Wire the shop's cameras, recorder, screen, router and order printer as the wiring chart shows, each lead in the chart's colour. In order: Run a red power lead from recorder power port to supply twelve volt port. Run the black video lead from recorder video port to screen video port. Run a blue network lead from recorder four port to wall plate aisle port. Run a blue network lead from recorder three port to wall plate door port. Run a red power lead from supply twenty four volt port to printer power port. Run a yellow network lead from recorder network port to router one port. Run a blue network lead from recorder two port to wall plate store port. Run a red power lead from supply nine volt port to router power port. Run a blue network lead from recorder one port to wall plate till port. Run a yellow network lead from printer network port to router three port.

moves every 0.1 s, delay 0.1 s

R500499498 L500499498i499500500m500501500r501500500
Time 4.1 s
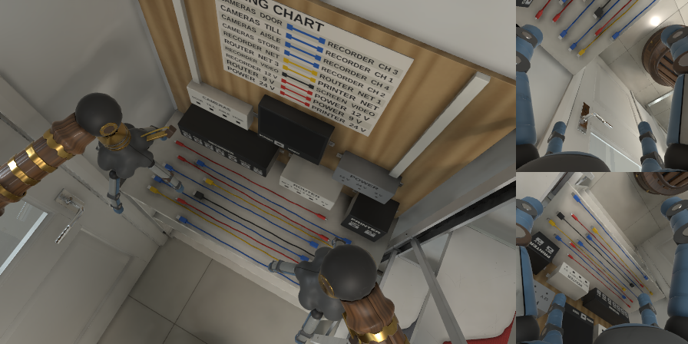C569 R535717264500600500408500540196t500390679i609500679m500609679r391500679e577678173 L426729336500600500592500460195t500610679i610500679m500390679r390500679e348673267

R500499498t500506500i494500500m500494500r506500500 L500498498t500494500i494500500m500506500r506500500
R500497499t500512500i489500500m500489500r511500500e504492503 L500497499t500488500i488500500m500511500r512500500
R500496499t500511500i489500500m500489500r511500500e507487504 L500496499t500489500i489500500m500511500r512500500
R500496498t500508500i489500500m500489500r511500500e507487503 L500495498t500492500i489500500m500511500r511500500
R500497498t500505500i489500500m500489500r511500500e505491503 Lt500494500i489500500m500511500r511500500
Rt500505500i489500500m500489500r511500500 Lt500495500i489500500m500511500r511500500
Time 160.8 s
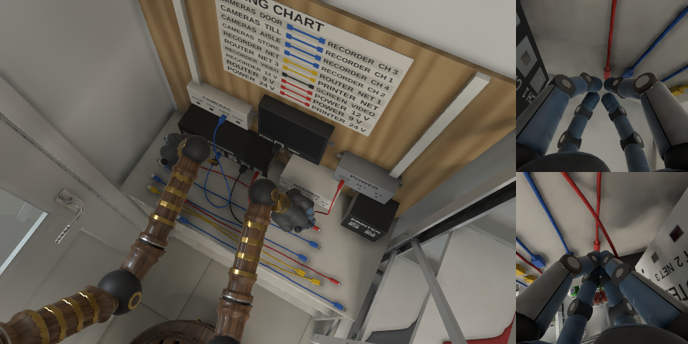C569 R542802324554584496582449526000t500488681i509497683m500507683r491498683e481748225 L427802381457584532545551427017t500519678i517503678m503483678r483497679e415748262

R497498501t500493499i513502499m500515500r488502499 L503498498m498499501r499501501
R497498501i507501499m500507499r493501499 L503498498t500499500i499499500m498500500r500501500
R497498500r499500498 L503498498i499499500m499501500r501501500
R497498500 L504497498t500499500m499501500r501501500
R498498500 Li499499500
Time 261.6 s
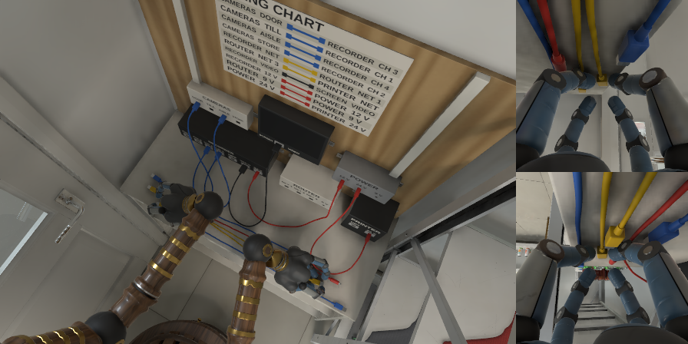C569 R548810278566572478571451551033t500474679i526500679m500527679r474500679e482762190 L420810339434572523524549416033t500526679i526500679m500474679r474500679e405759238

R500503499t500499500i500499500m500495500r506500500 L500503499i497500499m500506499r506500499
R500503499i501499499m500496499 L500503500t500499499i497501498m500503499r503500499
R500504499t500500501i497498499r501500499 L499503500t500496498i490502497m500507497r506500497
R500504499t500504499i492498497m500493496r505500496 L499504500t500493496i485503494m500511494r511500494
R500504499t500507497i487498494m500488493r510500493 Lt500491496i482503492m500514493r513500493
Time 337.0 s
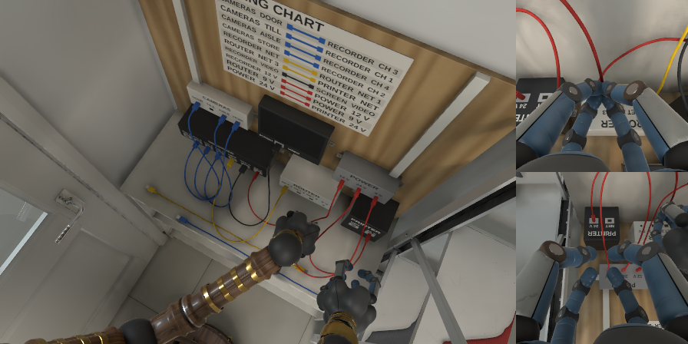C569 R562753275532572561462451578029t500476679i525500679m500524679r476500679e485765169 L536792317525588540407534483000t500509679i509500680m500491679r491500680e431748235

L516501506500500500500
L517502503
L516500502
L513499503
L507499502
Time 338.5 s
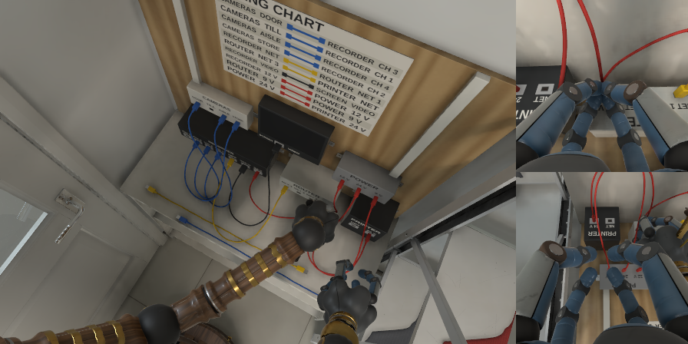C569 R562753275532572561462451578029t500476679i525500679m500524679r476500679e485765169 L549794326524588540407533483000t500509679i509500680m500491679r491500680e443738242

L500499502
L500499503
L500499503
L500498502
L500498502
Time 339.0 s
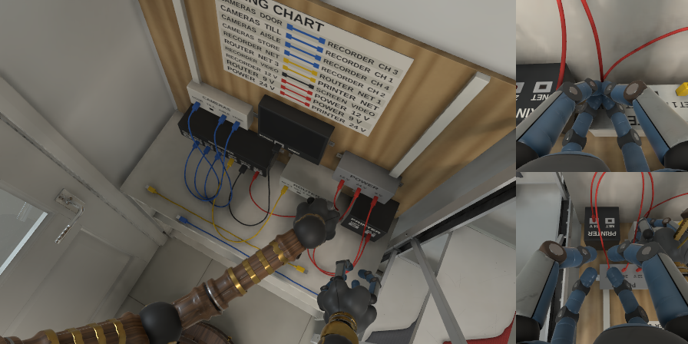C569 R562753275532572561462451578029t500476679i525500679m500524679r476500679e485765169 L550794327524588540407533483000t500509679i509500680m500491679r491500680e444737243

hold
hold
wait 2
L500498502
L500498503
L500498504
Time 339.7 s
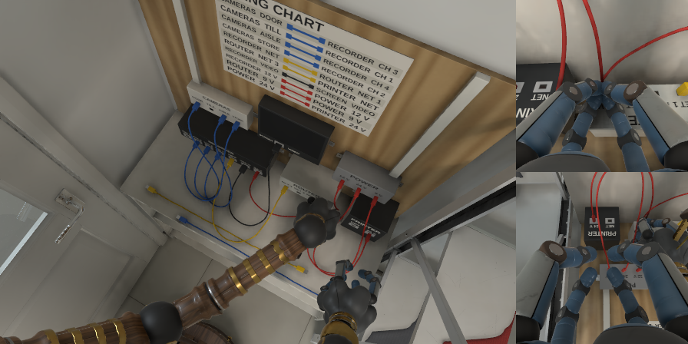C569 R562753275532572561462451578029t500476679i525500679m500524679r476500679e485765169 L550794327524588540407533483000t500509679i509500680m500491679r491500680e445736244

L501498504
L501499504
hold
hold
hold
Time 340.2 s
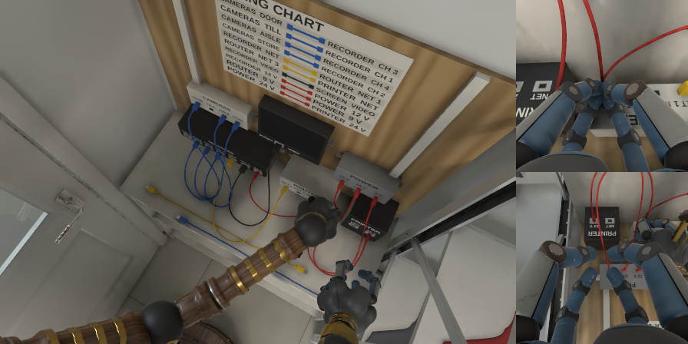C569 R562753275532572561462451578029t500476679i525500679m500524679r476500679e485765169 L551794328524589540407533483000t500509679i509501680m500491679r491500680e445735244

L500499505
L501499506
L502498507
L503498508
L503499509
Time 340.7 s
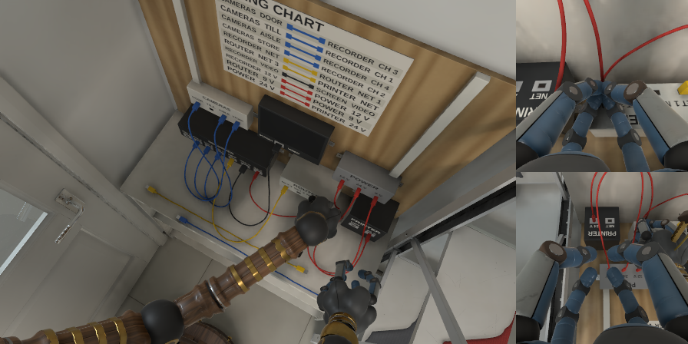C569 R562753274533572561462451578029t500476679i525500679m500524679r476500679e485765169 L551794328524589540407533483000t500509679i509501680m500491679r491500680e446735245

L503499508
hold
hold
hold
L500498503
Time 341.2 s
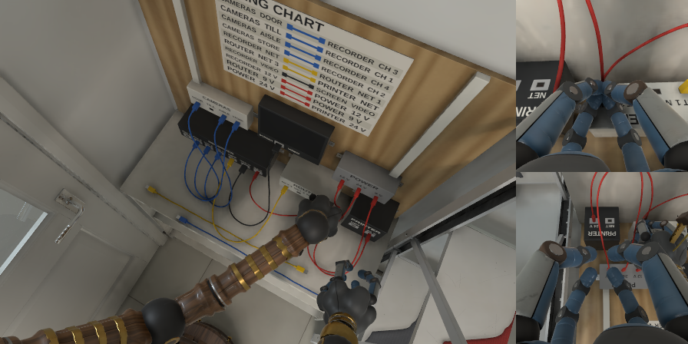C569 R562753274532572561462451578029t500476679i525500679m500524679r476500679e485765169 L551794329523589539407532483000t500509679i509501680m500491679r491500679e447734246

L498498500t500469476m500543463r544500462
L498498499t500478483i467499473m500532474r533500473
Lt500497494i492499490m500508491r508500490
Lt500511500i510499499m500489499r490500499
Lt500513501i513499500m500487500r488500500
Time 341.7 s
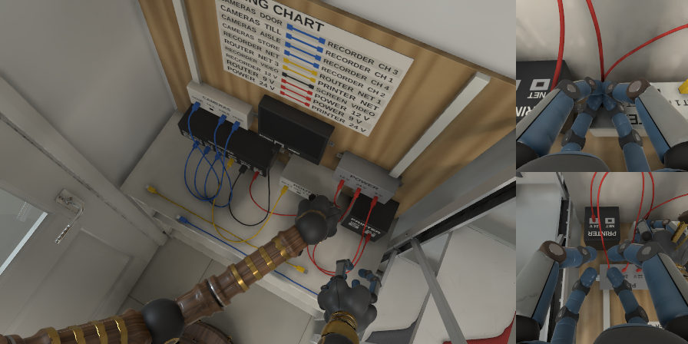C569 R562753275532572561462451578029t500476679i525500679m500524679r476500679e485765169 L551794329524588540407533483001t500511677i511501678m500490677r489500678e446735245

Li512499502m500486502
Lt500504501i506499501m500489502
hold
L498499499t500503500i503500500m499493501r493499502
L494494492500499500500t500504500i505500501m499493501r490499502e499503492
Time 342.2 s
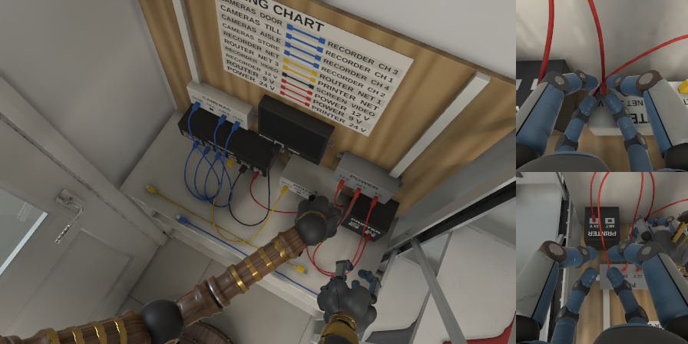C569 R562753275532572561462451578029t500476679i525500679m500524679r476500679e485765169 L551794329524588540407533483029t500523679i522500679m500474679r480501678e445735245

L490489484501498500500r490499502
L483486475502498499500i503500500r496500500
L477487469503498498500m500503500r501500500
L472489463505499497500m500505499r502500499
L468491460506499497500
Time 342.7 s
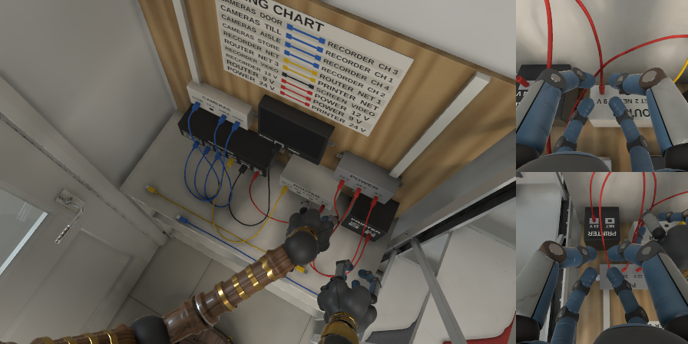C569 R562753275532572561462451578029t500476679i525500679m500524679r476500679e485765169 L543788317526586544409537482037t500526679i527500679m500470680r472500679e437744236

R498499500 L466492459507499497500
L466493460507499497500
L466493460507499497500
L466492465506498497500
L470491488506497497500
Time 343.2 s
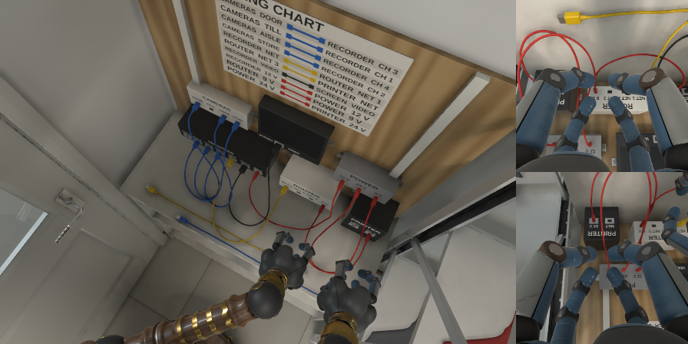C569 R562753275532572561462451578029t500476679i525500679m500524679r476500679e485765169 L525783295531577555412545486034t500526679i527500679m500473679r473500679e412758225

L473491513505496498500
L470492524504494499500
L463492526503492499500
L456492524502492499500
Rt500497500i502500500m500503500r498500500 L453493522501491500500
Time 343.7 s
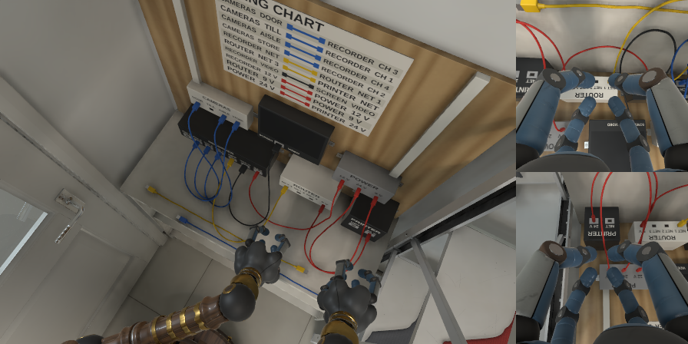C569 R562753275532572561462451578029t500476679i525500679m500524679r476500679e485765169 L507778303527572564415549480034t500526679i527500679m500473679r473500679e397763224

R497501498500504499500 L452495521500488501500
R498504497500508499500r498500500 L454496519500486500500
R498505497501510500500 L458498515500484500500
R497506497501513500500 L463500510500482501500
R496508496500515500500 L469501503500482501500
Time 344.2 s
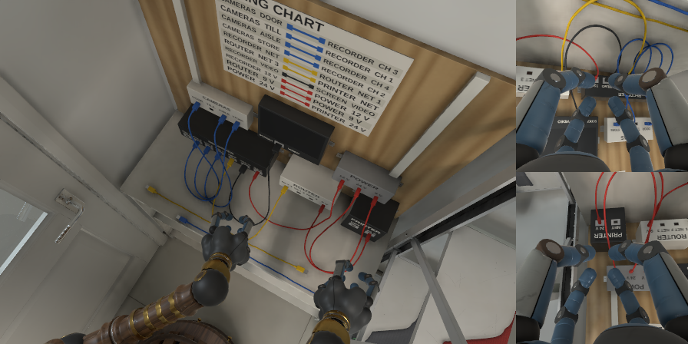C569 R562755274540572557472450582034t500473679i526500679m500527679r474500679e484765166 L482776313511572569423550460034t500526679i527500679m500473679r473500679e387765225

R496510494499517500500 L473502499501482501500
R495510493500517499500 L475503496501481501500
R494510492500517499500 L476503494500481500500
R493510489500518500500 L475503492500482500500
R492509488500518500500 L475504492500482501500
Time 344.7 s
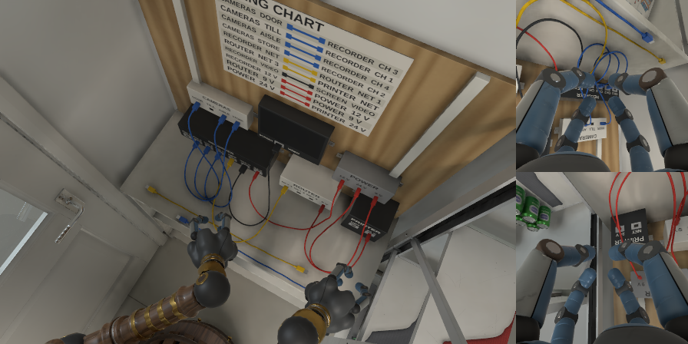C569 R560761270556572541500450587034t500473679i526500679m500527679r473500679e482765162 L467778312487571569441550437034t500526679i527500679m500473679r473500679e386765225

R493509489499517500500 L478504497499481501500
R494510490499517500500 L481504503499481501500
R494510492500518500500 L484505508500482501500
R495510493499518500500 L484508511500482500500e519496502
R496511493499518500500 L484511512500482500500
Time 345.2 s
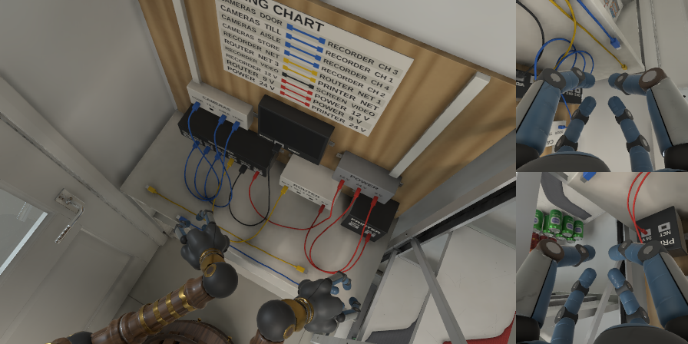C569 R557766263567572520529450582034t500473679i526500679m500527679r473500679e481766162 L455781313464571560466550420034t500526679i527500679m500473679r473500679e391764226

R495512494500517499500 L485515512500482500500
R496515495500517499500 L485519514500482500500
R498519497499518500500 L486522515500483500500
R500523500499518501500 L488523515500484500500
R501526502500517501500 L489522514500485499500
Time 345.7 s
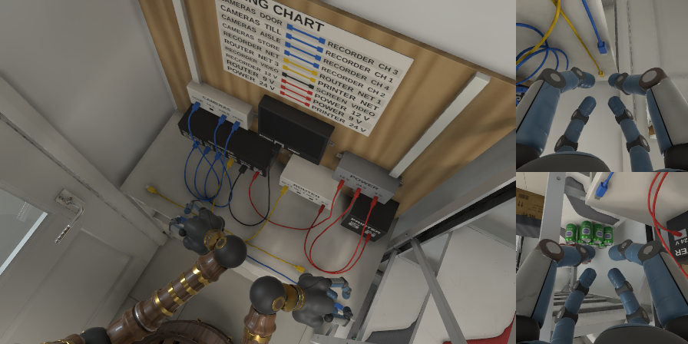C569 R557776260570571496554451568034t500473679i526500679m500527679r473500679e481765169 L446791321445571544495550413034t500526679i527500679m500473679r473500679e401761229

R502529503500517500500 L490519511500488499500
R503531504500517500500 L493514507500492500500
R503530504500516500500 L496506504500496500500
R502527504500514501500 L498501501500499499500
R501522504500511501500
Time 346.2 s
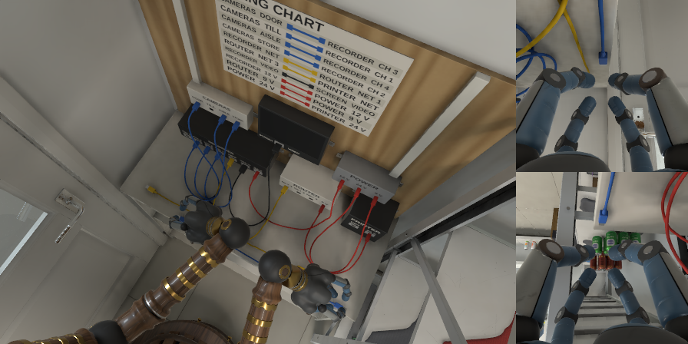C569 R558793262565571473573450547034t500473679i526500679m500527679r473500679e483764181 L443799325438571534510549414034t500526679i527500679m500473679r473500679e408759233

R501516503501508500500
R500509501501505500500
hold
hold
hold
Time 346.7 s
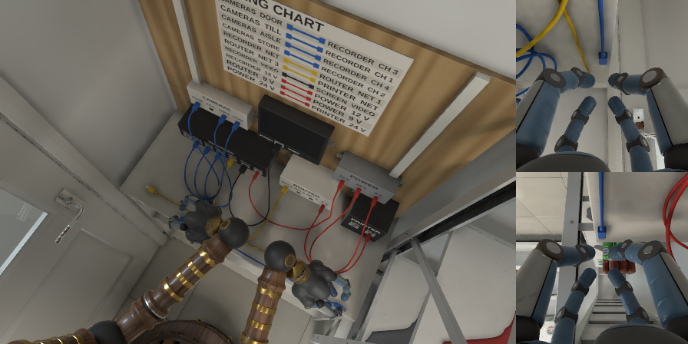C569 R559799263562571467578451538034t500473679i526500679m500527679r473500679e484763188 L442799325439572534510549414034t500526679i527500679m500473679r473500679e407759233

hold
hold
R500499499 L500500499
hold
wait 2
R504506496 L494506502500499500500
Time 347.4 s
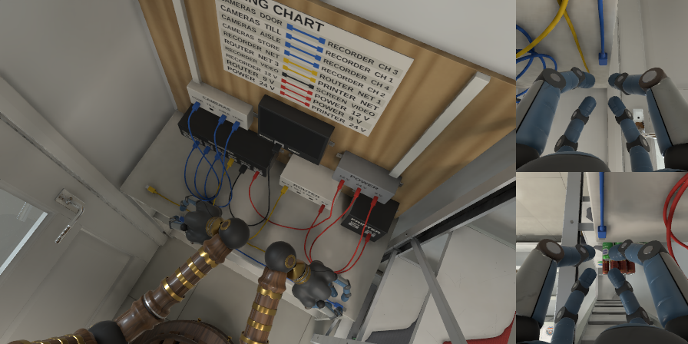C569 R559799263562571467578451539034t500473679i526500679m500527679r473500679e484763187 L443799325439572534510549414034t500526679i527500679m500473679r473500679e407759233

R510513493 L489513504
R511518493500500501500 L489518504500498499500
R509519494 L492519503
R504517496 L495517501
R500512498 L497512500
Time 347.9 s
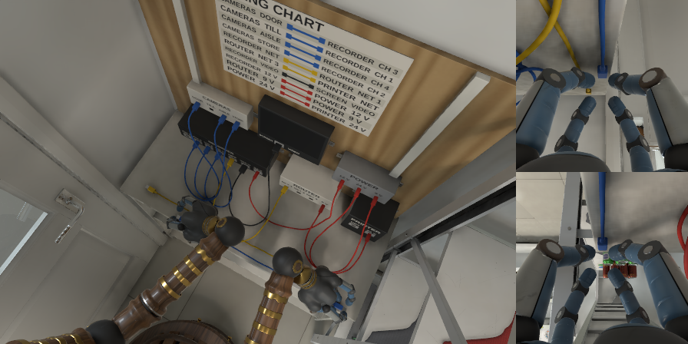C569 R564808260561572466579452538034t500473679i526500679m500527679r473500679e484763186 L439808327438572532512549414034t500526679i527500679m500473679r473500679e405760233

R499506499 L499506499
hold
R499499500
Li500501500
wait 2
R499500499t500505500i495500500m500495500r505500500 L499501500t500494500i495501500m500505500r505500500
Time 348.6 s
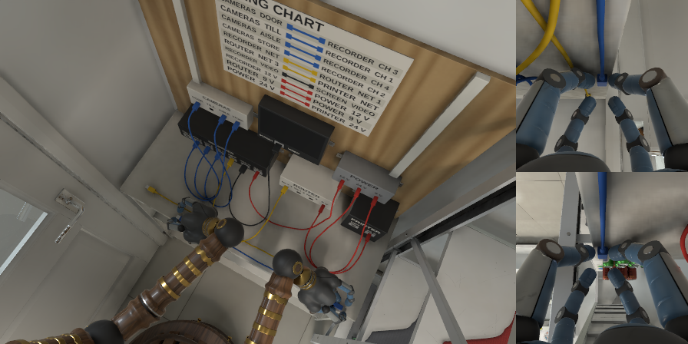C569 R564810260561572467578451539034t500473679i526500679m500527679r473500679e484763185 L438810327439572532512549414034t500526679i527499679m500473679r473500679e405760233

R499502499t500510500i491500500m500490500 L499502500i490501500m500510500r510500500
R499503500t500505500i496500500m500495500r506500500 L499503499t500497498i498501499m500502499r502500499
R499502500t500500499i501499500m500494500r506500500 L499503500t500492497i493500497m500507497r507500497
R500503500t500503498i498498499m500498499r502500499 L499503501t500488495i488501494m500511494r511500494
R500504500t500507497i493498497m500493496r506500496 L500504501t500486494i486501493m500514493r514500493
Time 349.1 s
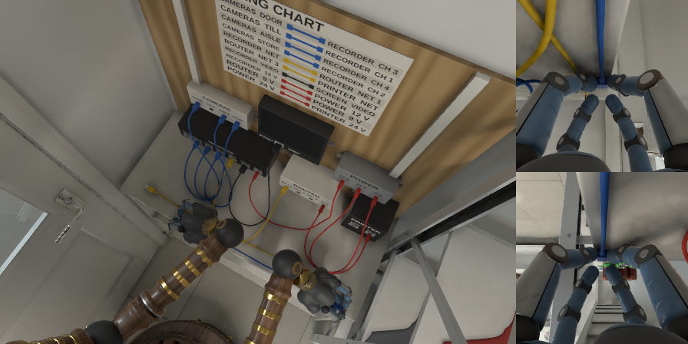C569 R564811259561572467578451539022t500478679i521502678m500519679r481500679e484763185 L438811326439572532512549414022t500523679i520498677m500481677r481500677e405760233

Rt500511496i488498495m500489494r510500494 Lr510500495
Rt500512495i486497493m500488493r511500493 Lm500505498r505500498
Rt500510495
Ri488494494r505501497
R502501502501500499500
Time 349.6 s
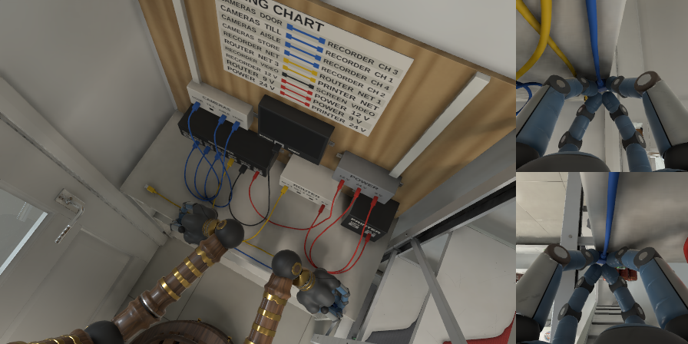C569 R563812259561572466579452539009t500481678i517505677m501509674r489499673e484763185 L438812326438572531512548413011t500520678i516495676m500489674r490502673e405760233

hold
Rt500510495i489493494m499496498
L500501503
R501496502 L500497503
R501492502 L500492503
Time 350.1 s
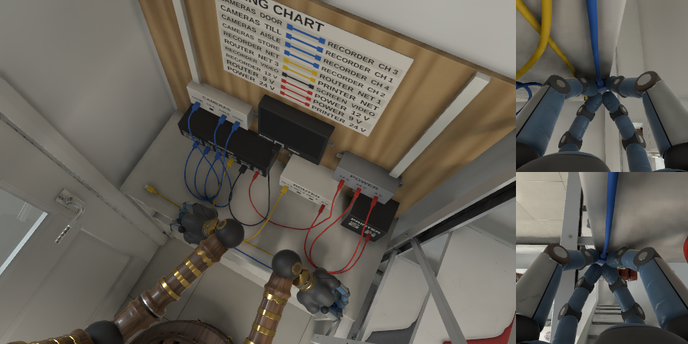C569 R563812259561572466579452539009t500480679i517505677m501509673r489499673e484763186 L438812326438572531512548413011t500520679i516495676m500489674r490502673e405760233

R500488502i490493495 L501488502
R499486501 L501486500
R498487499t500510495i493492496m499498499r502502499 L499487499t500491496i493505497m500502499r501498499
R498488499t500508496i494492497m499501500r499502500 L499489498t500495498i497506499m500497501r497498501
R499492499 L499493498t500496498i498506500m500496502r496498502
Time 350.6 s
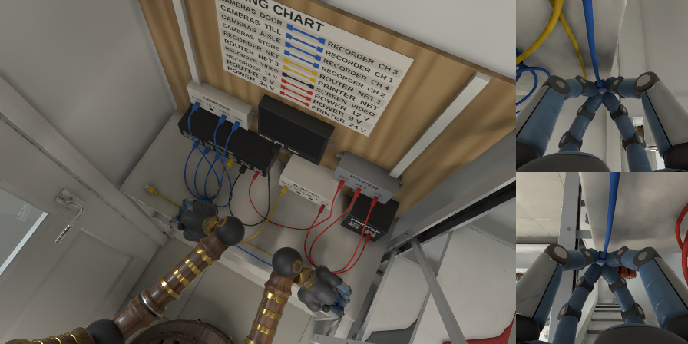C569 R564806260561572467578451538009t500481679i517504677m501509674r489498674e484763186 L439806327439572532512549414010t500518678i516494676m500489674r489502674e405760233

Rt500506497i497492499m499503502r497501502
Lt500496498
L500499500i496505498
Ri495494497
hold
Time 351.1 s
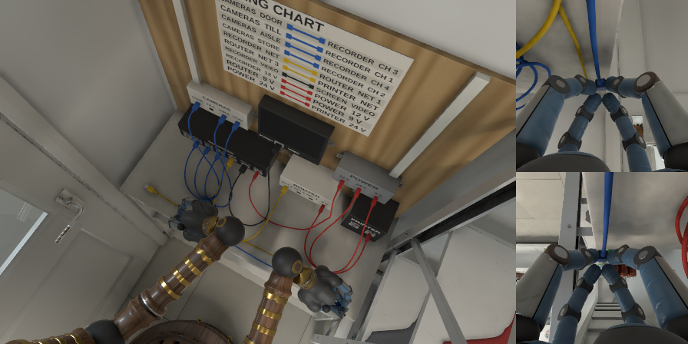C569 R564805260561572467578451538012t500481679i520503679m500512676r486499676e484763186 L439805326439572532512549414014t500519679i517495677m500486676r486500675e405760233

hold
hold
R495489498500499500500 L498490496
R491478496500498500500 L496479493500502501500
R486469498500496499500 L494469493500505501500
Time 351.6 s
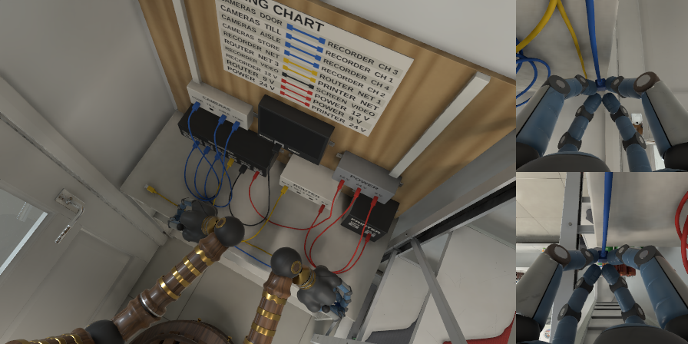C569 R562802260561572468578451539012t500481679i520503678m500512676r486499676e484763185 L439802326439572533512549414014t500519679i517495677m500486676r486500675e405760233

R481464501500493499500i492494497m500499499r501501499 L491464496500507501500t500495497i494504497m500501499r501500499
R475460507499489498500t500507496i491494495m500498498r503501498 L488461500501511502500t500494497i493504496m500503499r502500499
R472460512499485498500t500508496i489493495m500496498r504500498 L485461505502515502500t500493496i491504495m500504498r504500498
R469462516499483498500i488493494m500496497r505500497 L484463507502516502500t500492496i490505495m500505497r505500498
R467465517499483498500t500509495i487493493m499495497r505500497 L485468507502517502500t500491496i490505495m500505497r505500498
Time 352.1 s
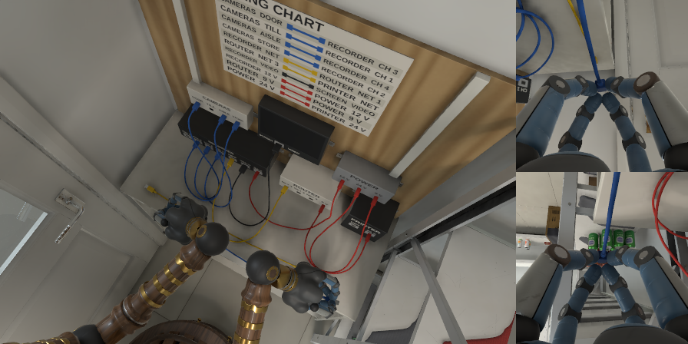C569 R550781264568571482567449555010t500481678i519504678m501510674r488499674e482764180 L434781326446570546492551414011t500519678i516494676m500488675r488500674e396763230

R464469519499483498500t500510494m499495497r505501497 L487475507501518502500i489505495m500506497r505500498
R463474519499483498500i488492494 L487481506501518502500i489506494m500505497r504499497
R461479520500482499500 L488488505501518501500
R458483521500482500500t500509495 L490493504501518500500t500493496i492506495m500502498r501499499
R457485522500482500500 L491496503501518500500t500495497i494506497m500500501r499499501
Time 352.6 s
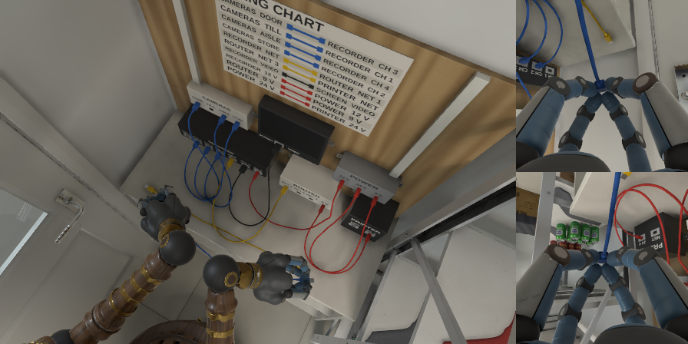C569 R530766275572569506543449574008t500482678i518504678m501509673r489498673e479765178 L428771330464569563463551423009t500518679i515493676m500489674r490501673e381765227

R459486525500482500500 L492499505500518500500t500496498i496506498m500498501r497499502
R463487531500482500500 L495500512500518500500t500495497i494506497m501500500r499499500e471499498
R466487537500482501500 L499500518500518500500t500494497i493506497m500502499r502499499
R466487539500482501500 L501500520500518500500t500493496i491506495m500504498r504499498
R466488538500482501500e492497519 L499500519500518500500t500492495i490506494m500505497r505499497
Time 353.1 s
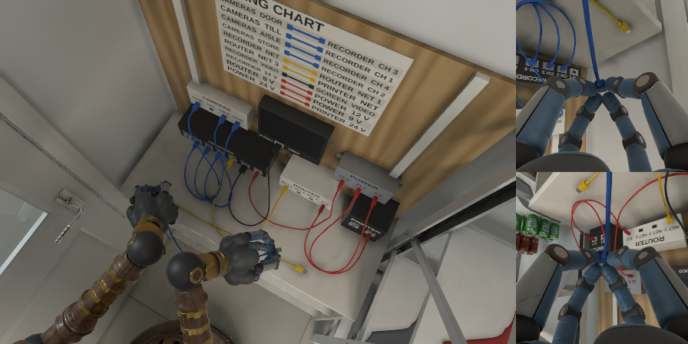C569 R508759293566569529516449585008t500482678i518504678m501509673r489498673e477764183 L426770337487569571438550440011t500518678i516493676m500488675r488501674e365765225

R465488535500482501500 L497501516500519500500t500491495i489506494m500505497
R462489533501482501500 L495503515500519500500i490507495
R461491531501482501500 L492505514500518501500
R461494529500483501500 L490507512500517502500
R461495528500484501500 L489509511500517503500
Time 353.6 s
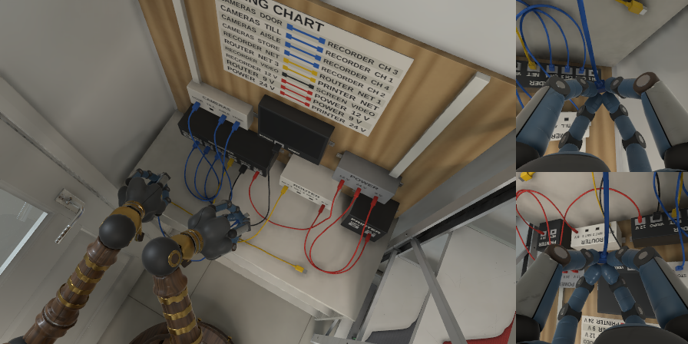C569 R486754314552570549487450586008t500482678i518504678m501509673r489498673e473761194 L424772346510570571420548464010t500518678i515493676m500489674r489501673e356764223

R461497526500485501500 L489511512500516503500
R461498524500485501500 L494513523501515503500
R463500522500486501500 L500515534501514504500
R472502522500489501500i488490493 L506517537501512503500
R484503524500492501500 L510518535501509502500
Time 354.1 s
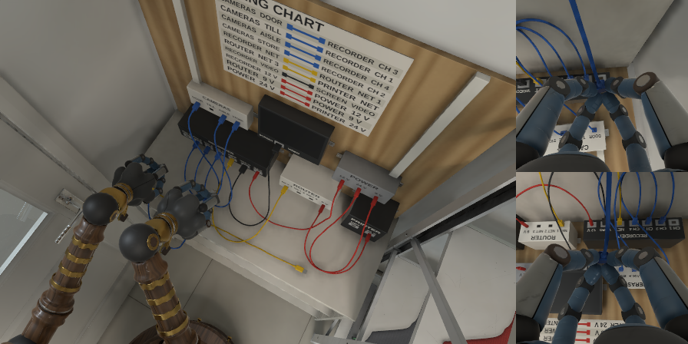C569 R464753328537571560465451580008t500482678i518504678m501509673r489498673e469758202 L421780360525571566410542489010t500518678i515493676m500489674r489501673e357764225

R495503524501494501500 L512518532501505502500
R503503523501496501500 L513519529500502501500
R509504521 L514519527500501500500
R512504519 L515519525e543495514
R511503516 L513516521e538494512
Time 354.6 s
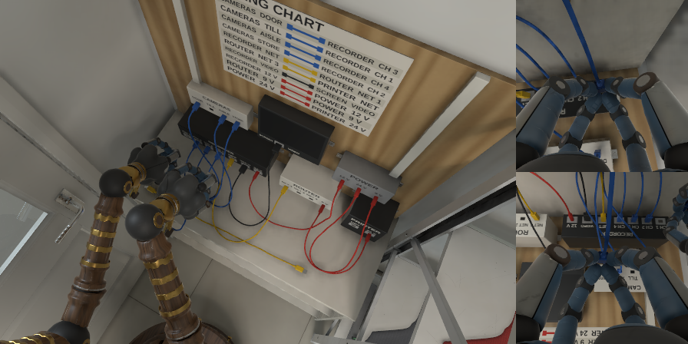C569 R463755342532571563459451577008t500482678i518504677m501509673r489498673e468755210 L428791378530571564409541497010t500518678i515493676m500489674r489501673e381764233

R509503512 L512512515
R505501506t500508496i490490495m499498500r501502500 L506506508
R502499500t500506497i492491496m499501501r499502501 L502501501
Lt500494497i492508496m500503499r501499500
Ri494492497m499502501r498501501 Lt500497499i496508498m500498501r497499502
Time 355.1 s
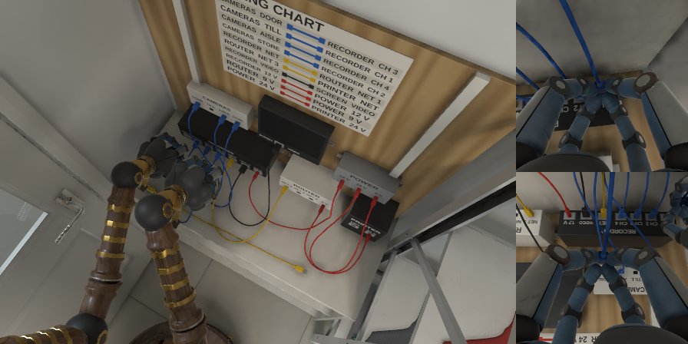C569 R466757347532571563459450577010t500481678i518504678m501510674r488499674e469754213 L432796384530571564409541496010t500518678i515493676m500489674r489501673e393762237

Rt500505497i495493497m499503501r497501501 Lt500497499i497508499m500497502r496499502
hold
R502500498 L502500499r498499501
L502499498i496505498
R501499498
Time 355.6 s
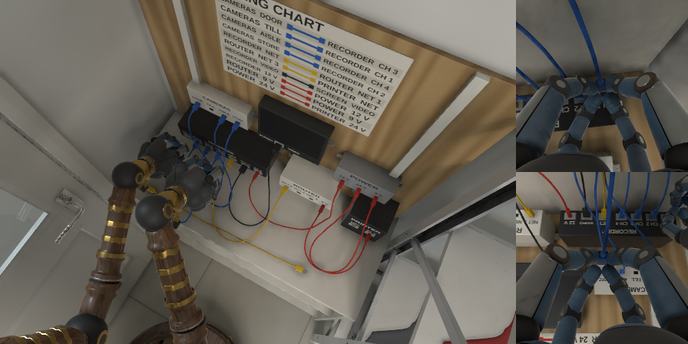C569 R466757347532571563459450577013t500481678i519504678m500513675r485500675e469754213 L432796384529571564409541496014t500520679i516495677m499486676r486500676e393762237

hold
hold
L504498505502499503500t500494497m501500500r501500500
L508496511503499505500m501501499r501500499
L509496512502499504500i494505497m500502499r502500499
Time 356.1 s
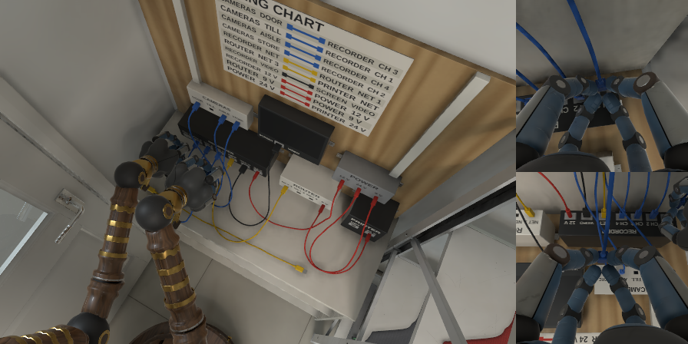C569 R466757347532571563459450577013t500481678i519504678m500513675r485500675e469754213 L433796386527571565408539496014t500520679i516495677m500486676r486500676e394762238

L508497510501499503500i495505498m500501500r501500500
L505498506
L503498503
L502498502m500500499
L503498502i495505497r500500499
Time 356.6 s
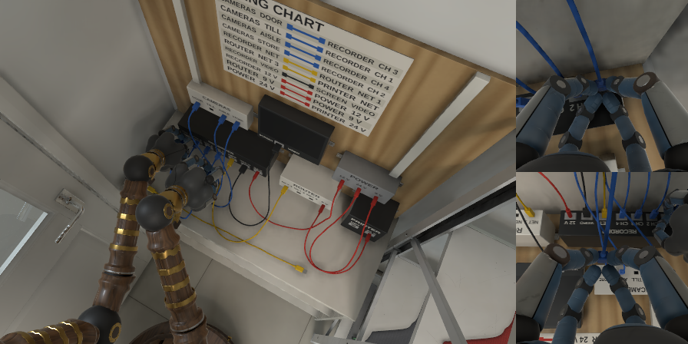C569 R466757347532571563459450577013t500481678i519504678m500513675r485500675e469754213 L436795391524571566407535496014t500520679i516495677m500487676r486500676e402760241

L502499501
hold
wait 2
Lt500493496i494505497m500502499r502500499
Lt500489494i489505494m500507496r507500496
L501498500i488505493m500508496
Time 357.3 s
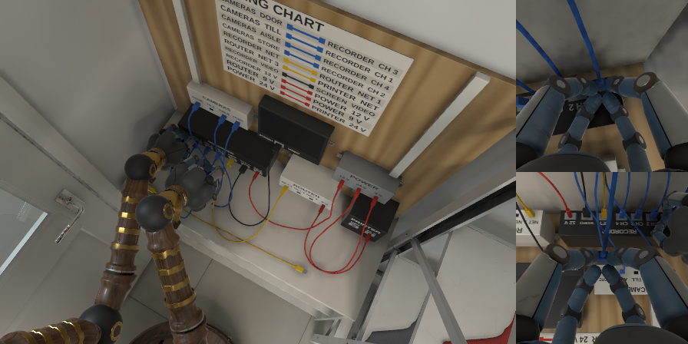C569 R466757347532571563459450577013t500481678i519504678m500513675r485500675e469754213 L436795391524571566407535496013t500520679i516495676m500487675r487500675e403759242

L502498501r506499497
L502499501t500489494i487506493m500507496r507499497
L502499501t500486492i484506490m500510494r509498494
R501499499 L502499501t500484491i480506488m500513492r512498492
Lt500482490i477506486m500515490r514498491
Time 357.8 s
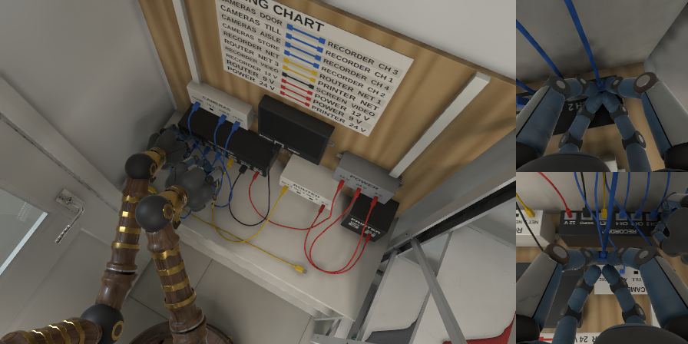C569 R466757347532571563459450577013t500481678i519504678m500513675r485500675e469754213 L436795392524571566406535496008t500518678i515494676m500490673r491502673e404759243

Lt500480488i475506483m500518487r515497489
Lt500478487i472507481m500521485r516497488
hold
L502500502
L503501503
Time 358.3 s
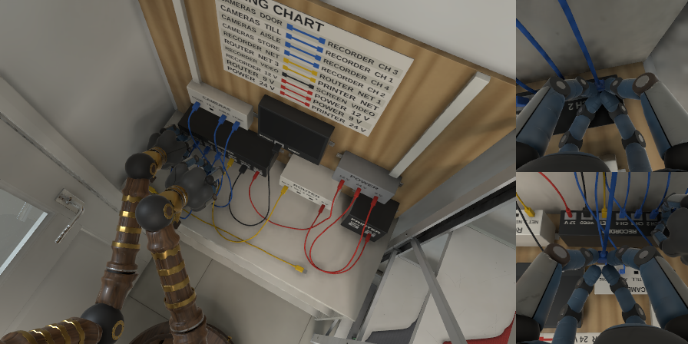C569 R466757347532571563459450577013t500481678i519504678m500513675r485500675e469754213 L437795392524571566406535496007t500517678i515493675m500490673r494503671e404759243

L503501504
L503501504
L504502505
L504503506
L504503506
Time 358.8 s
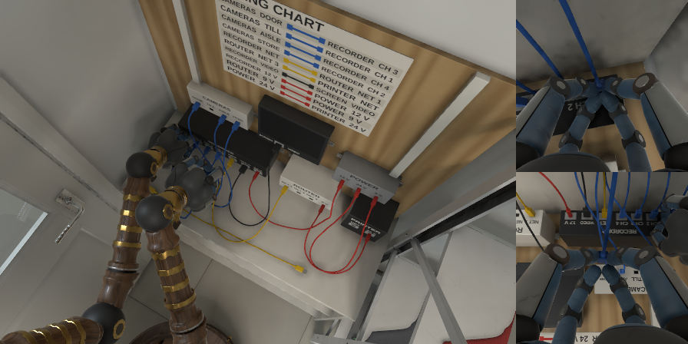C569 R466757347532571563459450577013t500481678i519504678m500513675r485500675e469754213 L437795393524571566406535496007t500517678i515493675m500490673r494503670e405758244

L504503506
L504503506
hold
L503503504
hold
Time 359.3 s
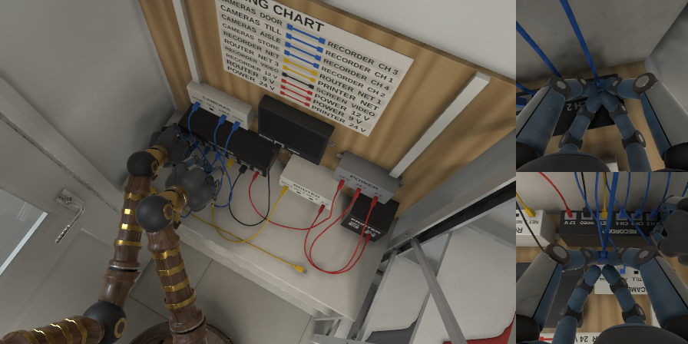C569 R466757347532571563459450577013t500481678i519504678m500513675r485500675e469754213 L437795394524571567406535496007t500518678i515494676m500491673r494504670e405758245

hold
hold
L502503501t500480487i475506484m500518487r513496491
L500503499t500486492i483504490m500512492r508497495
Lt500495497i494502497m500504497r503499498
Lt500501500i500501500m501500500r500501500
